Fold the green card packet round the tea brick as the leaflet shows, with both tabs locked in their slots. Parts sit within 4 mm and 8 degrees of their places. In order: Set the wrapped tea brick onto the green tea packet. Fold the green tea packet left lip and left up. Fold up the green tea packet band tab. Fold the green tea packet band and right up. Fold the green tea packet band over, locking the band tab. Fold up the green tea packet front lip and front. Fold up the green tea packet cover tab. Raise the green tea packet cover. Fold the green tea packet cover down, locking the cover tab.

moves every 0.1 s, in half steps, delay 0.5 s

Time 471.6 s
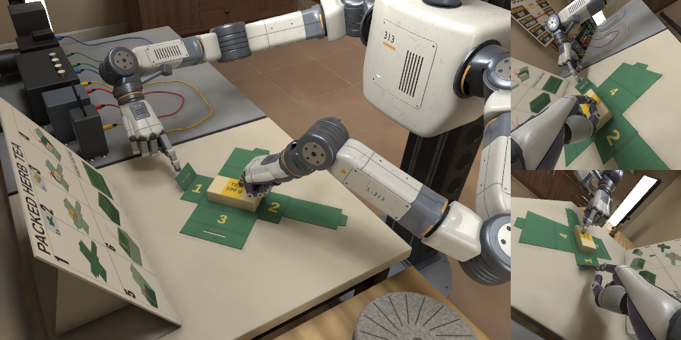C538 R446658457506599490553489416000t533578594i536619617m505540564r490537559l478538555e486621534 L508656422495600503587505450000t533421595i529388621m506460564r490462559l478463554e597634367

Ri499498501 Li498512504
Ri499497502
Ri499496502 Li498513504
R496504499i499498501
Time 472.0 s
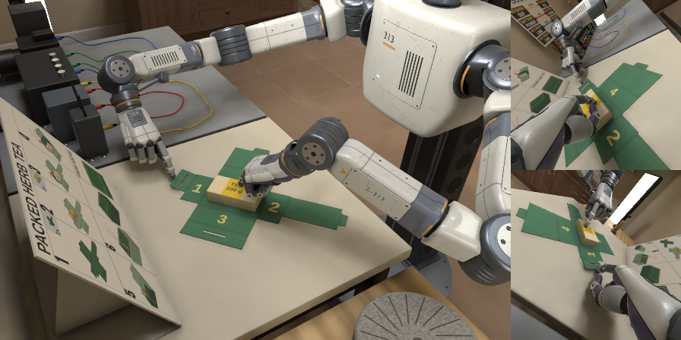C538 R444663458506599491553489416000t533578594i531614619m505540564r490537559l478538555e487622532 L508656422495600503587505450000t533421595i529389621m506460564r490462559l478463554e597634367

R494506498i499500500
Ri499500500
R494506498
Li498514504
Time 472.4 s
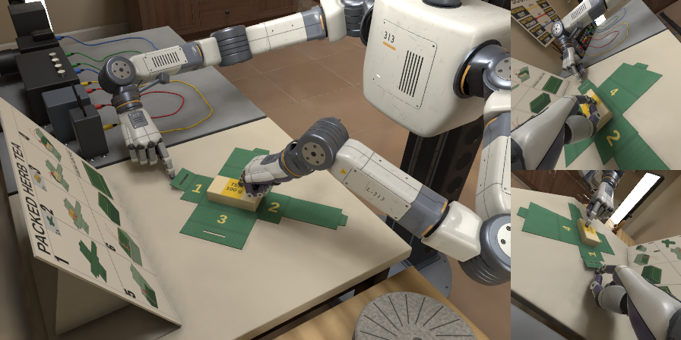C538 R444664458506599491553489416000t533578594i530611621m505540564r490537559l478538555e487622532 L508656422495600503587506450000t533421595i529389621m506460564r490462559l478463554e597634367

Ri499499500
hold
Ri499498500
R506504495i499498501
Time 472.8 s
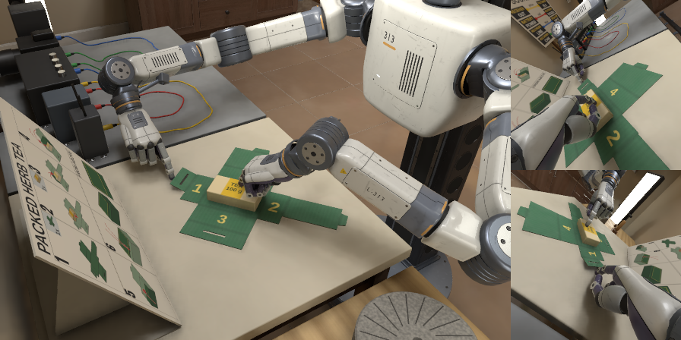C538 R444664458506599491553489416000t533578594i530611621m505540564r490537559l478538555e487622531 L507656422495600503587506450000t533421595i529389621m506460564r490462559l478463554e597634367

R515504492 Li498514504
R522502490i499498501
R524498490
R522492490 Li498514504
R519484491
R517480491i503503499e497490512 Li498514504
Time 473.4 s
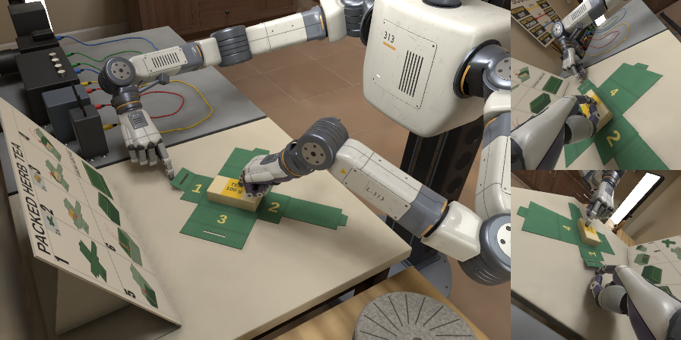C538 R445664458506599491553489416000t533578594i528610621m505540564r490537559l478538555e487622531 L507656422495600503587506450000t533421595i529389621m506460564r490462559l478463554e597634367

R515478490
R515478490i503503499
R517482491i502502499
R521490492i502502499 Li499515504
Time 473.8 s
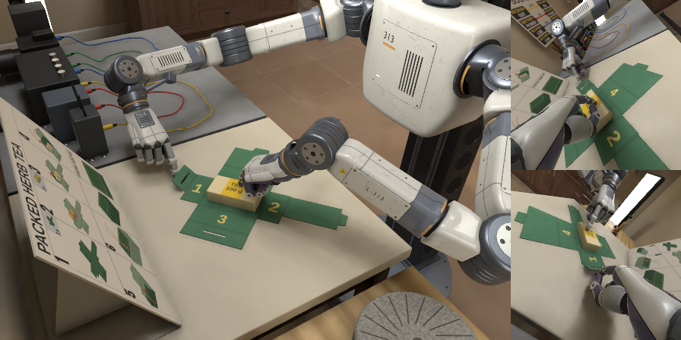C538 R449662456506599491553489416000t533578594i526606623m505540564r490537559l478538555e487624535 L507656422495600503587506450000t533421595i529390621m506460564r490462559l478463554e597634367

R524498490
R526506489
R526510489 Li498515504
R524516488
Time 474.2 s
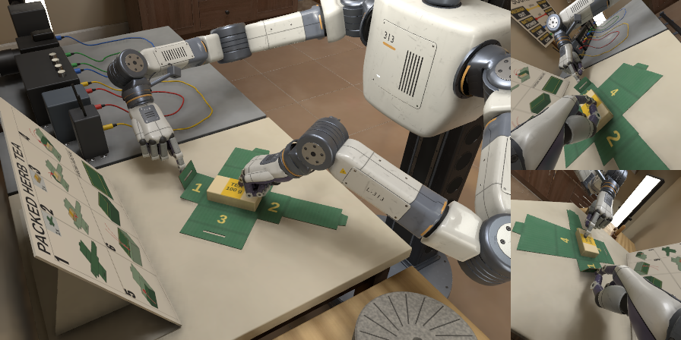C538 R452658455505599491553489416000t533578594i529609622m505540564r490537559l478538555e486622537 L507656422495600503587506450000t533421595i529390621m506460564r490462559l478463554e597634367

R522522490
R517526491i501502499
R515526492
R512522493
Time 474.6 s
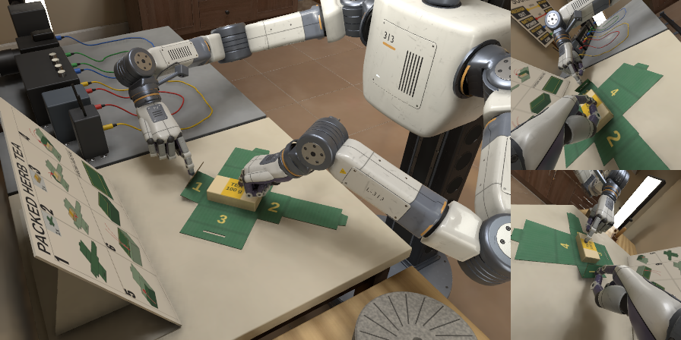C538 R457657453505599491553490416000t533578594i529610621m505540564r490537559l478538555e487623539 L507656422495600503587506450000t533421595i529390621m506460564r490462559l478463554e597634367

R508516494i505507497
R498496499i505509497
R484476504i506510497
R468468509i507512496
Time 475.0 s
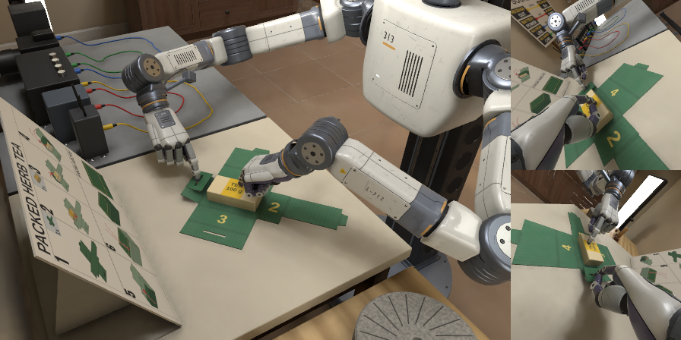C538 R461660452505599491553489416000t533578594i526604623m505540564r490537559l478538555e487625540 L507656422495600503587506450000t533421595i529390621m506460564r490462559l478463554e597634368

R457478512i506509497
R452500513i504508497
R457520512i500501500
R473538507i497496502
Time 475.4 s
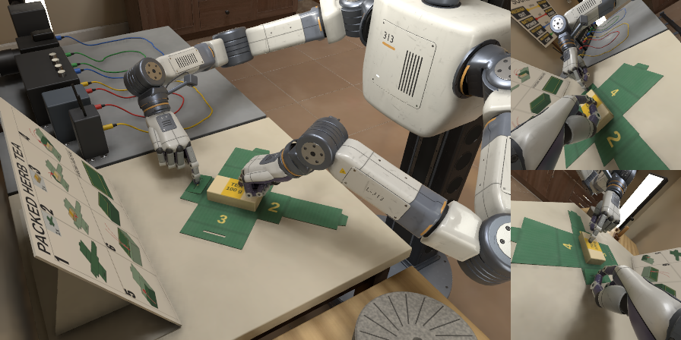C538 R461661452505599491552489415000t533578594i526604623m505540564r490537559l478538555e488627541 L507656422495600503587506450000t533421595i529391621m506460564r490462559l478463554e597634367

R489544503i496494502
R503534497
R508518494e500502506
R512508493
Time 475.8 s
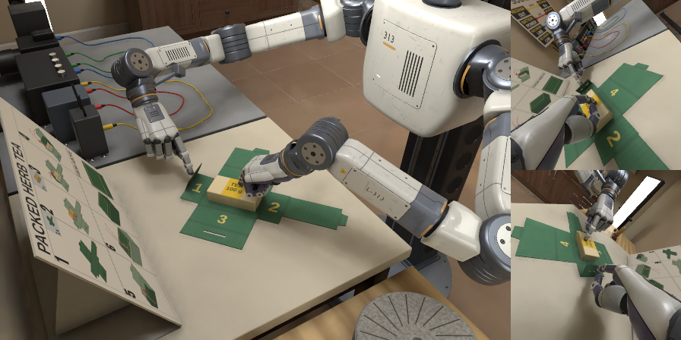C538 R454658454506599491553489416000t533578594i533616619m505540564r490537559l478538555e487623538 L507656422495600503587506450000t533421595i529390621m506460564r490462559l478463554e597634368

R510504495i500499501
R507504496
Li498515505
Ri502501500
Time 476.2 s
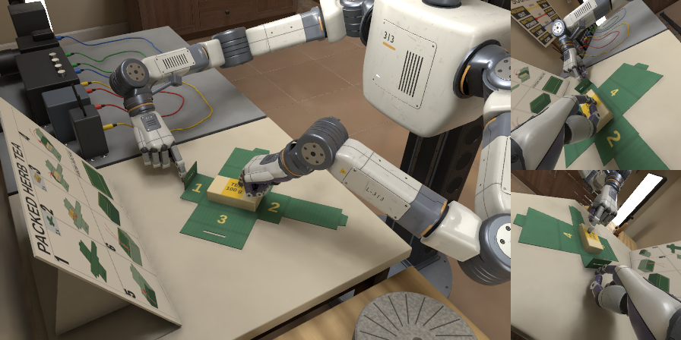C538 R452664455506599491553489416000t533578594i529610621m505540564r490537559l478538555e487625536 L507656422495600503587506450000t533421595i529390621m506460564r490462559l478463554e597634367

hold
Ri502502499
Li498514504
R501502496i503502499
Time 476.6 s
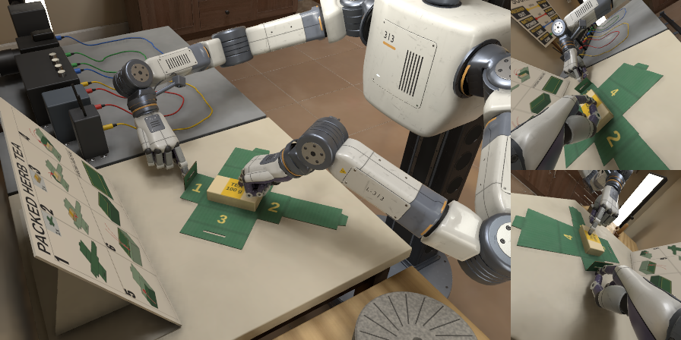C538 R454664454506599491553489416000t533578594i527608622m505540564r490537559l478538555e487625538 L507656422495600503587506450000t533421595i529390621m506460564r490462559l478463554e597634368

R501498496i503503499
R503490497
R503484497
R505478497i503504498
R506478495
R510476495i503504498
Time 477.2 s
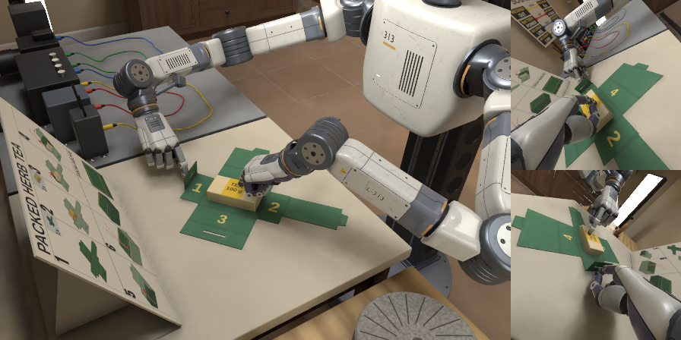C538 R454664454506599491553489416000t533578594i528608622m505540564r490537559l478538555e487625538 L507656422495600503587506450000t533421595i529390622m506460564r490462559l478463554e597634368

R513478491 Li497513503
R515480492
R517484491
R519486491 Li498514504
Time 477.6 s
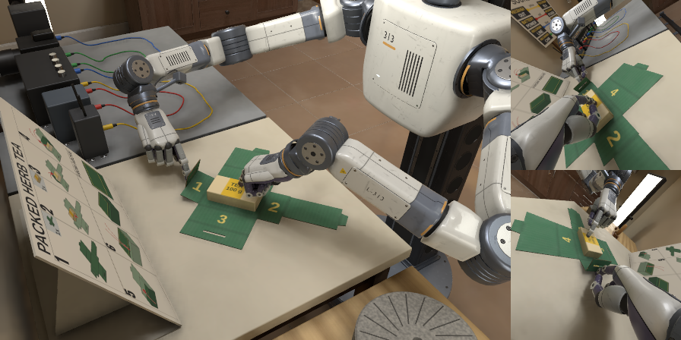C538 R455661454505599491553489416000t533578594i528609622m505540564r490537559l478538555e487624538 L507656422495600503587506450000t533421595i529390622m506460564r490462559l478463554e597634367

R520490489i501501500
R519494491i500501500
R512496493 L501518498
R499492498 L496498501
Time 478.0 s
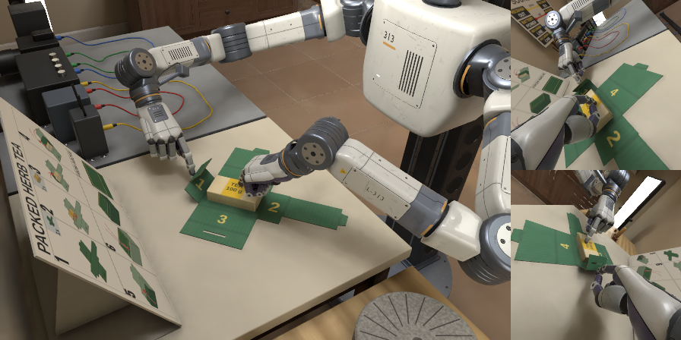C538 R457656453505599491553489416000t533578594i530611621m505540564r490537559l478538555e487623539 L507656422495600503587506450000t533421595i529390621m506460564r490462559l478463554e597634368

R482488503 L491480502
R472486509i499500500 L494466500
R479478508500502500500i499499501 L505466497i499509502
R502454501502504501500i499498501 L523476492498502499500i501493498
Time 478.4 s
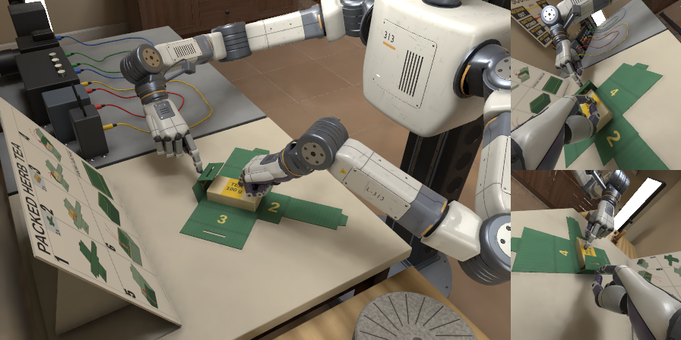C538 R461654452505599491553490416000t533578594i531611621m505540564r490537559l478538555e487623540 L507656422495600503587506450000t533421595i529390621m506460564r490462559l478463554e597634368

R529430494502508501500 L542494483500504500500i502489497
R551414488504510501500e493464517 L555504475501506502500i502488497
R570420481504512501500e496468522 L564508473501506502500i501493498
R591440475504512501500e497476518 L569510472503506503500
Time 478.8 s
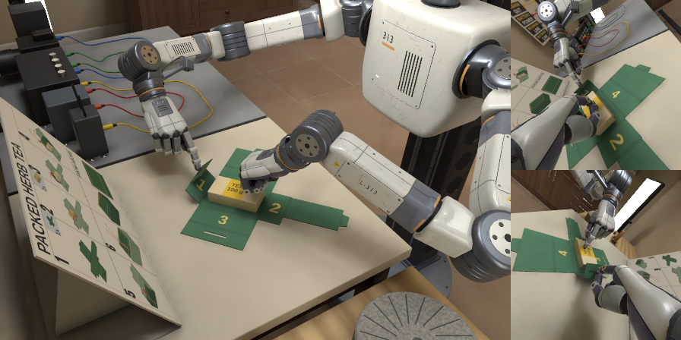C538 R459652452506599491553489416000t533578594i530612621m505540564r490537559l478538555e486622540 L506653422499600501587501450000t533421595i527402625m506460564r490462559l478463554e593631368

R605468469504514501500 L571512471504508501500i500498499
R615488465504514501500 L572512469504508501500
R615496463502514501500 L572512469501508502500
R617498464502512501500 L572512469501508502500
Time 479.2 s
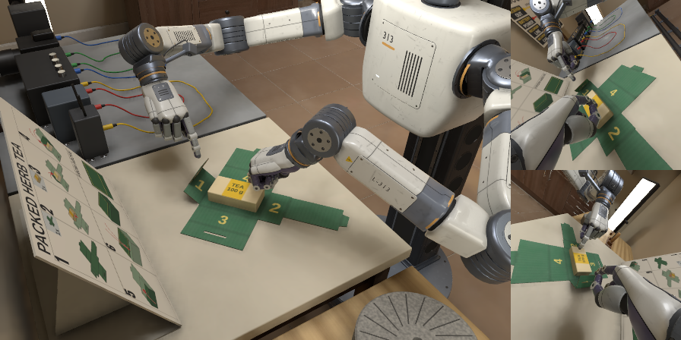C538 R463641451505600492550491414000t533578594i529610622m505540564r490537559l478538555e485617541 L513650420499600501586501449000t533421595i528394623m506460564r490462559l478463554e599630365

R617498466502512501500 L572512469501508502500
R617498464502512501500 L570512469503508503500
R615504465502514499500e499486460 L572514469503506503500
R615514465504514499500 L572512469501506502500
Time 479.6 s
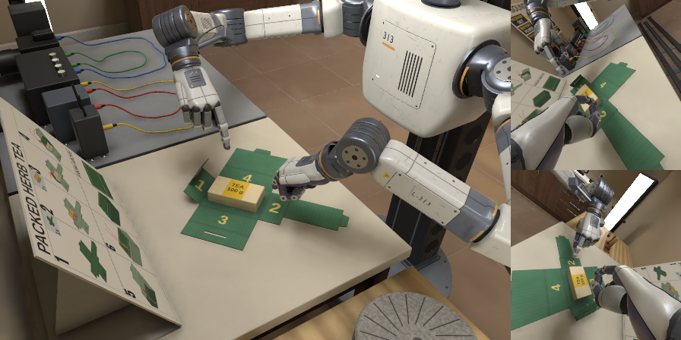C538 R481632446503600494542494409000t533578594i529610622m505540564r490537559l478538555e485614543 L526652414497600502583504445000t533421595i529390621m506460564r490462559l478463554e615629362

R601536469504514501500 L571512471502508501500
R580568478504512501500 L564514473501508502500
R556592485502512501500 L557516475504506501500
R543598490502512501500 L550518477501506502500
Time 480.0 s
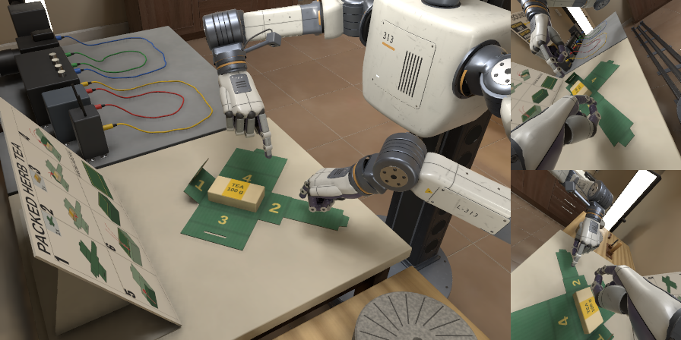C538 R503632440501600496534495406000t533578594i529610622m505540564r490537559l478538555e485614539 L539654409495600504580506441000t533421595i529390621m506460564r490462559l478463554e633625360

R533584493502510501500 L543518481
R527570493502508501500 L538518484502504501500
R520552496 L529514488
L514508494502502501500
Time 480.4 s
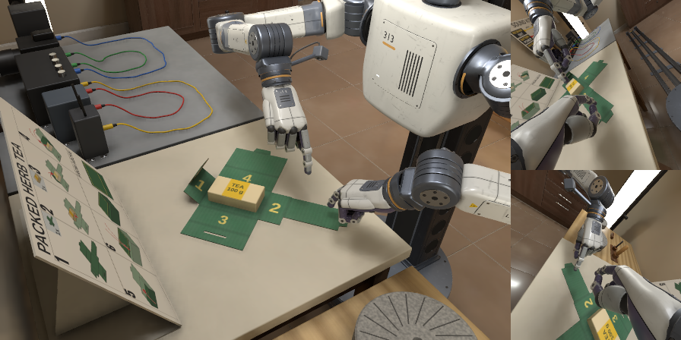C538 R522638434500600498526498403000t533578594i529610622m505540564r490537559l478538555e485614531 L552656403493600505577508437000t533421595i529390621m506460564r490462559l478463554e651615362

R501508498500502500500
hold
hold
R500500500
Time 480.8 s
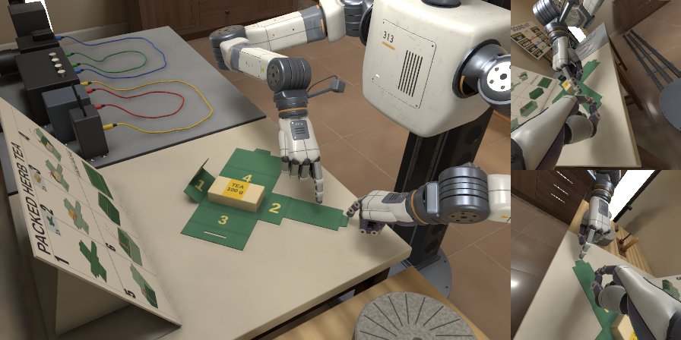C538 R529654432500600500519500402000t533578594i529610622m505540564r490537559l478538555e487622529 L561659400492600506575510435000t533421595i529390621m506460564r490462559l478463554e661605364

hold
R501498502 L500500500
R504496501
hold
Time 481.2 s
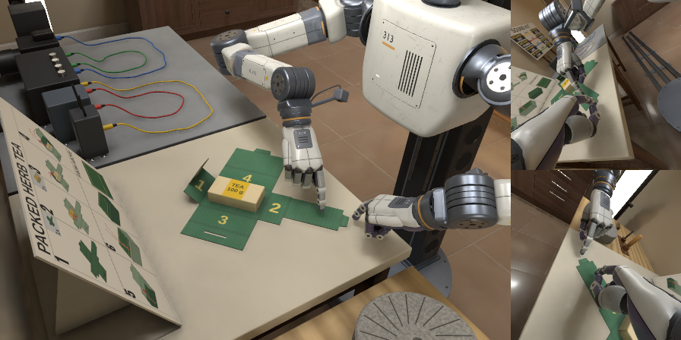C538 R530658432500600500518500402000t533578594i529610622m505540564r490537559l478538555e488624528 L563660399492599507574511434000t533421595i529390621m506460564r490462559l478463554e662602365

hold
R500500500
hold
hold
R502510499 L503512497
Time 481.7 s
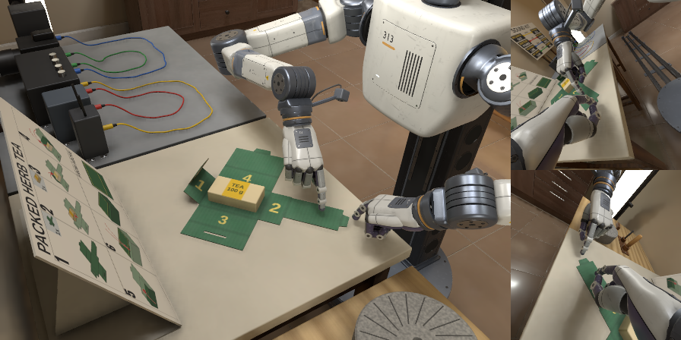C538 R531657432500600500518500402000t533578594i529610622m505540564r490537559l478538555e488624528 L563660399492599507574511434000t533421595i529390621m506460564r490462559l478463554e662603365

R503520497 L504522495
R503528497 L502524494
R501528496 L496516499
R501530498 L493508502
R500530500i500501499 L491504503
R499528502 L487502502
R500526500i500499500 L482502503
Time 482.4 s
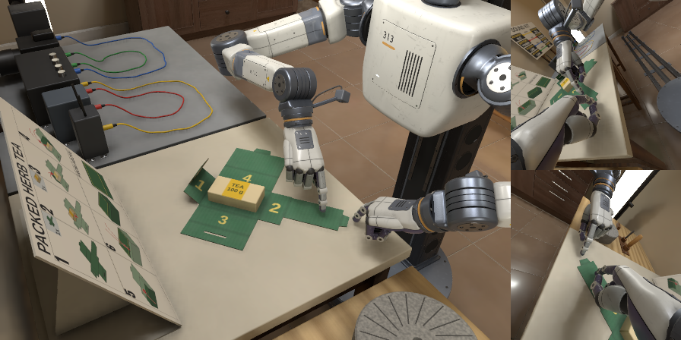C538 R531659432500600500518500402000t533578594i529610622m505540564r490537559l478538555e488625528 L563662398492599507574511434000t533421595i529390621m506460564r490462559l478463554e662602365

L483502501
Ri500498501 L487504500i499498500
Ri500498501 L490504499
Ri500497502 Li498495499
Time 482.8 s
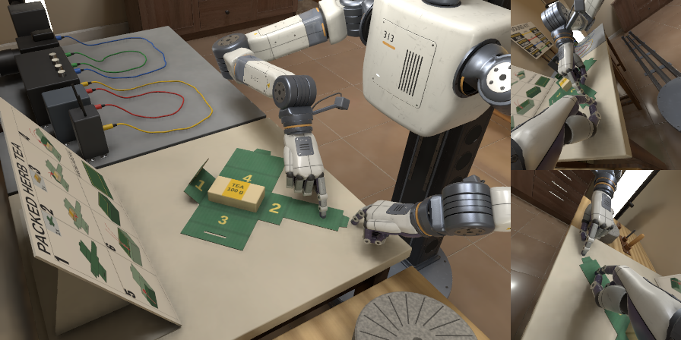C538 R531662431500600498518498402000t533578594i529611621m505540564r490537559l478538555e489628529 L562664399492599507574511434000t533421595i529390621m506460564r490462559l478463554e661604365

hold
Li497493498
Ri500496502 Li497492498
Ri500495502 L494504498i496491497
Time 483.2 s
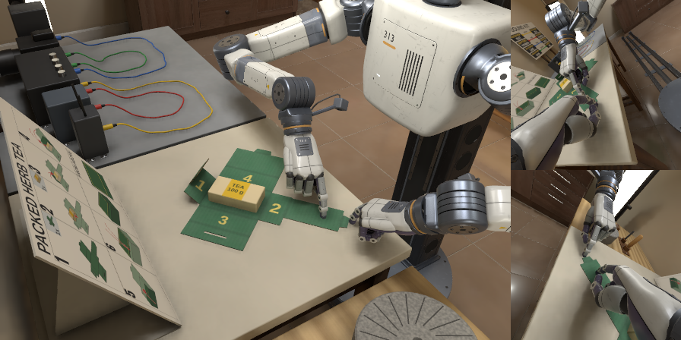C538 R531663431501600495518495402000t533578594i529612620m505540564r490537559l478538555e489629530 L560663400491599508574511434000t533421595i530395623m506460564r490462559l478463554e659607364

L494498498
Ri501495502 L492494498i496490496
L493492496i496489496
L493492496i496488495
Li496486495
L493496496i496485494
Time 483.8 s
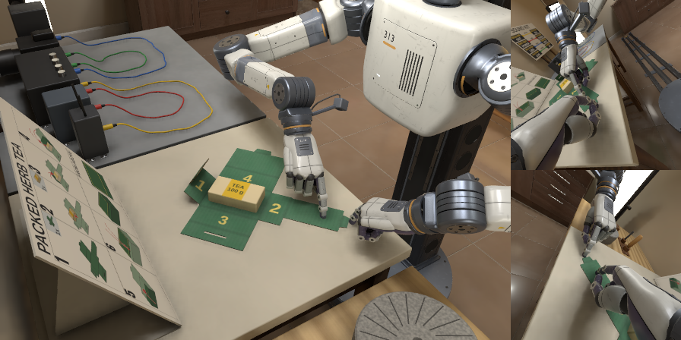C538 R531663431501600495518495402000t533578594i528611621m505540564r490537559l478538555e489629530 L560663400491599508574512433000t533421595i530397624m506460564r490462559l478463554e659607364

Ri501494502 L492496498i496484494
Li496484493
L492502498i497486493
Ri500493502 L501504496502500501500i502503501
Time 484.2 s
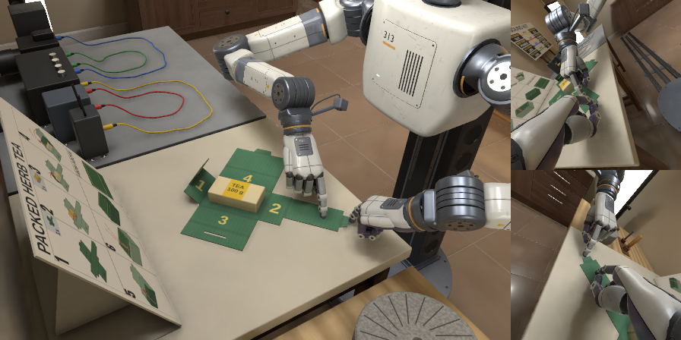C538 R531663431501600495518495402000t533578594i529611621m505540564r490537559l478538555e489629530 L560662400492599507574511433000t533421595i529396623m506460564r490462559l478463554e659608364

L512504493508500509500i504510504
L520514489513500514500
L520528489516500517500i501506503
Ri499492503 L514532489514500515500
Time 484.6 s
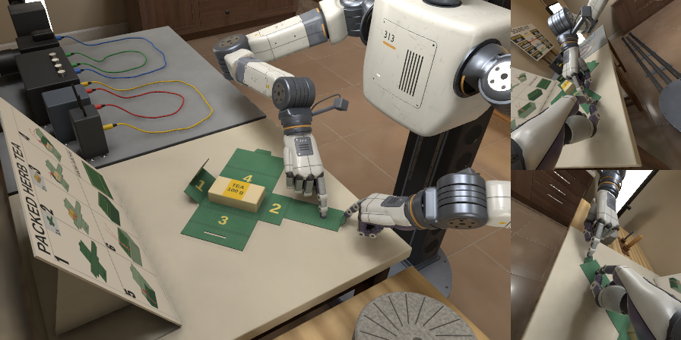C538 R531663431501600495518495402000t533578594i529611621m505540564r490537559l478538555e489629530 L559661400492599507574511434000t533421595i526382618m506460564r490462559l478463554e659607364

Li500501501
L501508496503498503500
hold
Ri499491503
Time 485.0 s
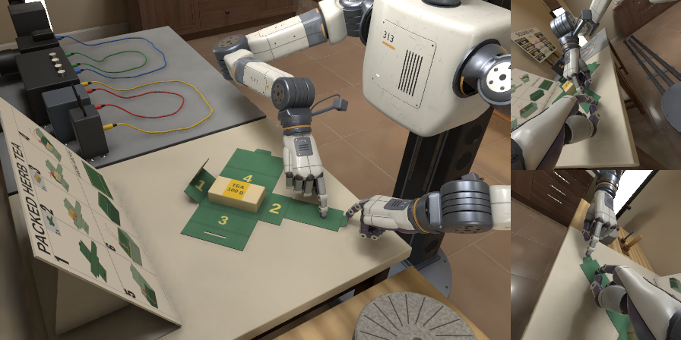C538 R531663431501600495518495402000t533578594i529611621m505540564r490537559l478538555e489629530 L561662400488599511573517434000t533421595i528388620m506460564r490462559l478463554e662604365

L497502497
L492502498
L486504498
Ri499491504 L485502500
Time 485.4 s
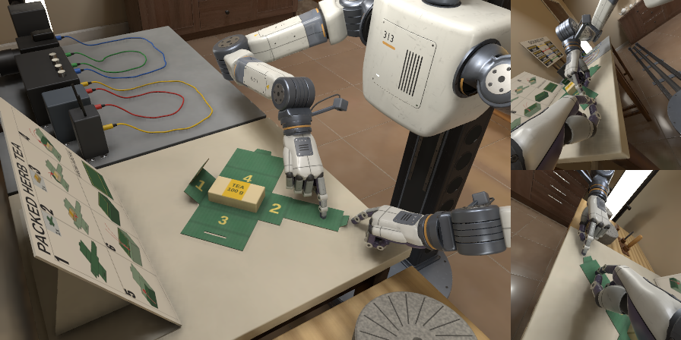C538 R531663431502600495518495402000t533578594i529611621m505540564r490537559l478538555e489629530 L562665399481597517572526436000t533421595i529390621m506460564r490462559l478463554e664600366

Ri499490504 L485500500
L485496502
Ri499491503 L485494502
L484494504
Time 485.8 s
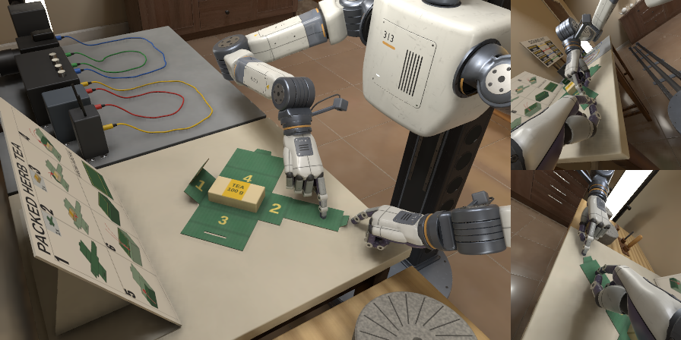C538 R531663431501600495518495402000t533578594i529611621m505540564r490537559l478538555e489629530 L562666399481597517572526436000t533421595i529390621m506460564r490462559l478463554e664601366

L487494502500500500500
Ri500491503 L484494504
L484496504i500498499
L482500503i500497498
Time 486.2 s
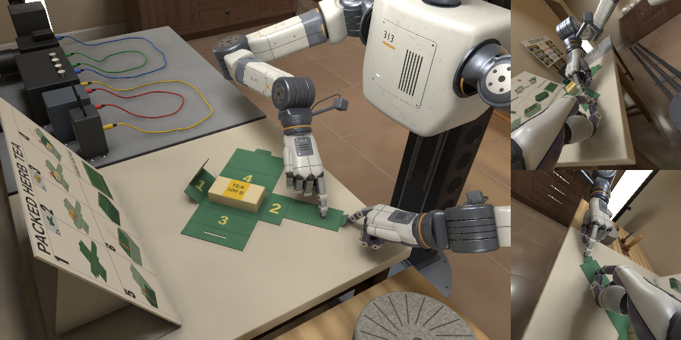C538 R531663431501600495518495402000t533578594i529610621m505540564r490537559l478538555e489629530 L560665399481597517572526436000t533421595i529391622m506460564r490462559l478463554e662603365

L485504502i500496498
L485508502
L489510501i499499500
L492514500i499499500
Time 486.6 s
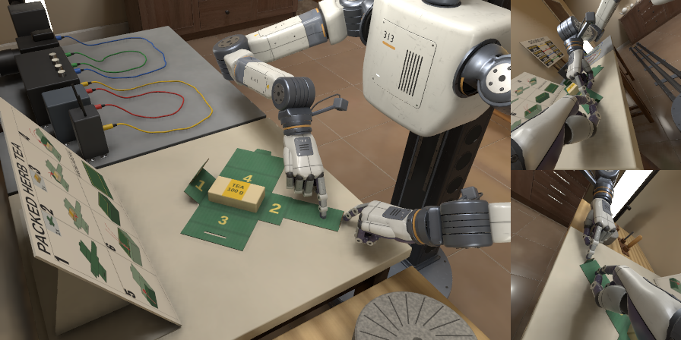C538 R531663431501600495518495402000t533578594i529610621m505540564r490537559l478538555e489629530 L557664400481597517572526436000t533421595i529392622m506460564r490462559l478463554e661606365

L496514499
Ri499491502 Li499500500
R500520500
R499504496i499490502e496482478 L506492495
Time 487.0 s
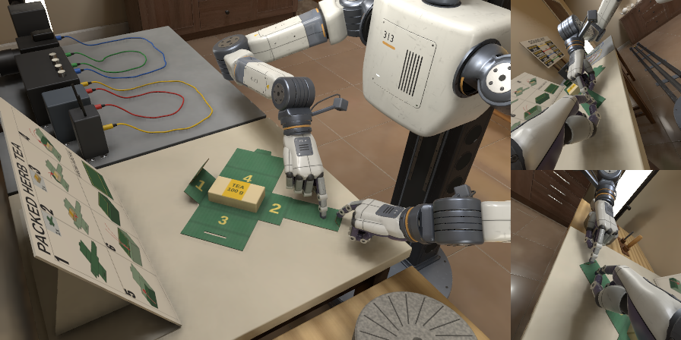C538 R531663431501600495518495402000t533578594i529610621m505540564r490537559l478538555e489629530 L555664401481597517572526436000t533421595i529389621m506460564r490462559l478463554e658609364

R500484492i499490503 L513482491i500502501
R500470492i499490503 L524478488
R499460498i499494502 L531482488
R480470511i500504499 L525488495497500497500
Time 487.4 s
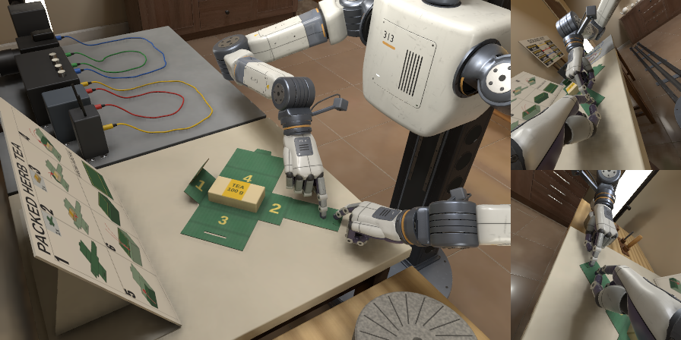C538 R531663431501600495518495402000t533578594i529610621m505540564r490537559l478538555e489629530 L554666401481597517572526436000t533421595i529388620m506460564r490462559l478463554e658611364

R457486525i501508498 L511494497493500494500
R435502535i501508498 L502498501492502491500
R428504539 L500498500493500489500
R430504538 L502496501493500489500
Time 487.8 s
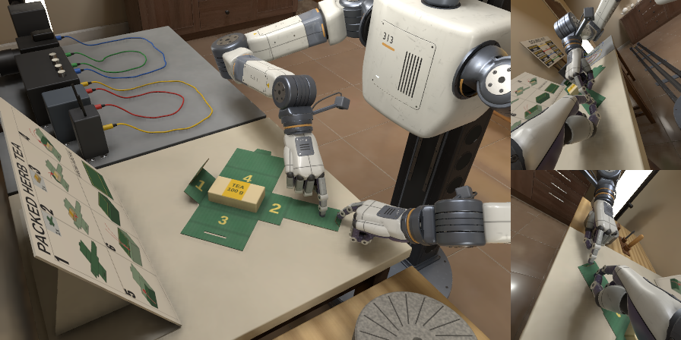C538 R531660430501600499518499402000t533578594i528602623m505540564r490537559l478538555e488626527 L556663400481597517572526436000t533421595i528390621m506460564r490462559l478463554e660607364

R437502536 L502496499492500491500
R446502528i500501500 L501496498492500491500
R458502523 L500496500492500491500
R475502513 L500498500
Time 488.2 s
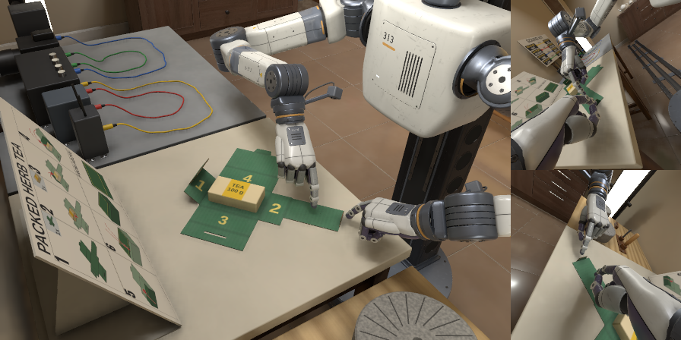C538 R525657433500600500518500402000t533578594i529608622m505540564r490537559l478538555e487623532 L559662399484598514573522435000t533421595i528390621m506460564r490462559l478463554e662604365

R489502507
hold
hold
hold
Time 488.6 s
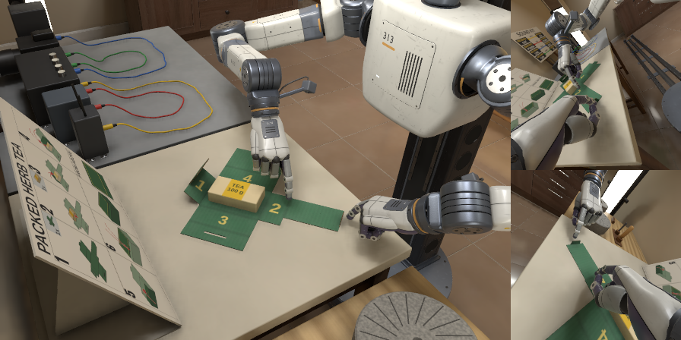C538 R513657440500600500518500402000t533578594i529610622m505540564r490537559l478538555e486623542 L560661399489599509574514434000t533421595i528390621m506460564r490462559l478463554e660606364

R500510500 L500512500
R500520500 L500522500
R500528500 L498524499
R500528500500502500500 L496516501
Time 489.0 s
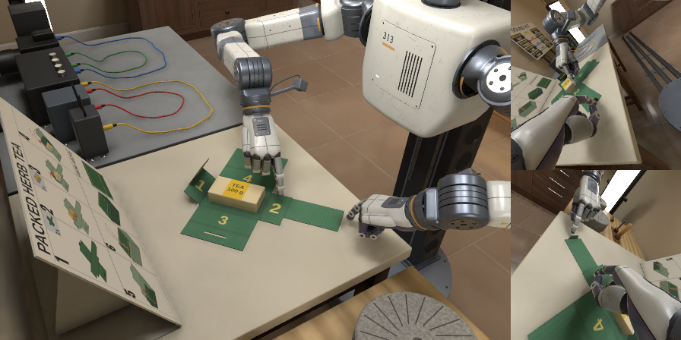C538 R510657442500600500518500402000t533578594i529610622m505540564r490537559l478538555e487622545 L560661399492599507574511434000t533421595i528390621m506460564r490462559l478463554e660607364

R500528500 L493506502
R500526500 L493502504
R500524500 L489502503
Ri500499500e500498494 L487504502
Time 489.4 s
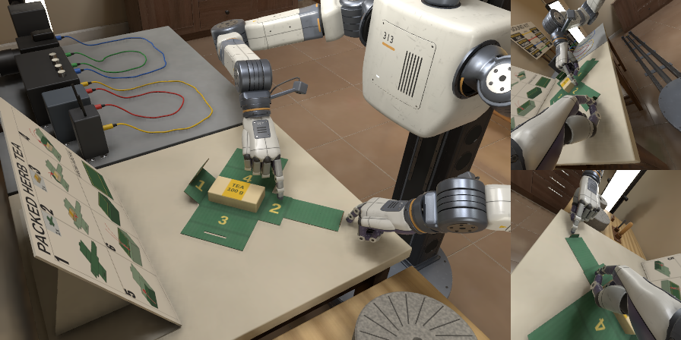C538 R510659442500600500518500402000t533578594i529610622m505540564r490537559l478538555e487623545 L560663399492599507574511434000t533421595i528390621m506460564r490462559l478463554e659607364

L487504500
Ri499498501 L492502500
Ri499497501 Li500497499
hold
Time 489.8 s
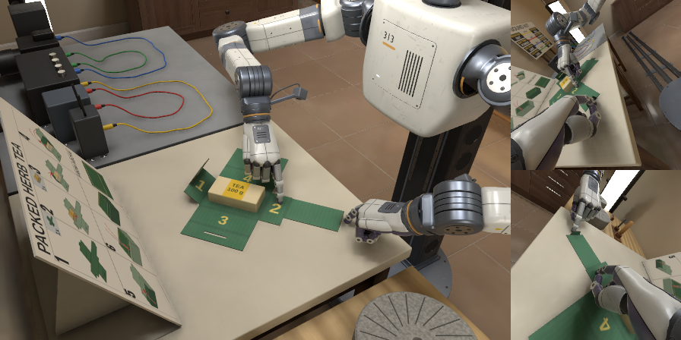C538 R510662442500600498517498401000t533578594i529612621m505540564r490537559l478538555e487626546 L559664400492599507574511434000t533421595i528390621m506460564r490462559l478463554e658609364

hold
L497502497i499495498
Ri499497502 L497498497
Ri499496502 L497488497i498494498
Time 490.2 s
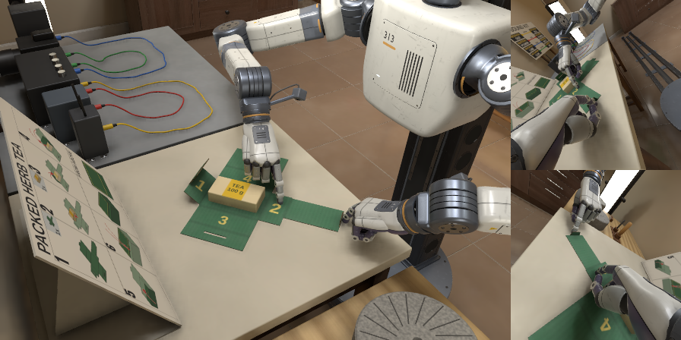C538 R510663442501600496517496402000t533578594i529611621m505540564r490537559l478538555e487625547 L557664400492599508574511434000t533421595i529393622m506460564r490462559l478463554e657611363

L496474499
L492458500i498494498
L485446502i498494498
L475434505i498494498
L466428509i498493497
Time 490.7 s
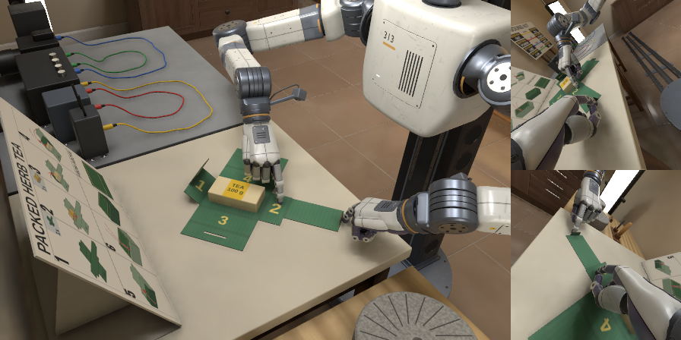C538 R510663442501600496517496402000t533578594i529611621m505540564r490537559l478538555e488625547 L557663400492599507574511433000t533421595i530393622m506460564r490462559l478463554e657611363

L452428515e432534484
Ri500495502 L438430519e410542482
L429440523e392538483
L422452525i501502501
